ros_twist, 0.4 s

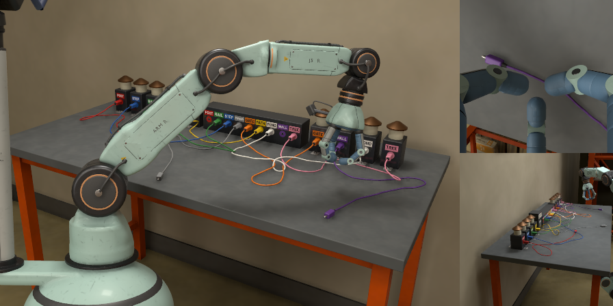R 103 -557 99, -20 19 -96, 55 -79 -28, 17, tips 0 -16 133, 14 9 132, -14 8 133. Base. Camera -1051 -278 582, 93 -1 -37, -1 -100 2

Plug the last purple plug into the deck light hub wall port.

twist: {linear: {x: -0.102, y: 0.023, z: 0.011}, angular: {x: 0.40, y: 0.20, z: 0.51}}
gripper: {position: 0.017}
thumb: {thumb_x: 0.000, thumb_y: 0.000, thumb_z: 0.000}
index: {index_x: 0.000, index_y: 0.000, index_z: 0.000}
middle: {middle_x: 0.000, middle_y: 0.000, middle_z: 0.000}
cmd_vel: {linear: {x: 0.000, y: 0.000}, angular: {z: 0.000}}
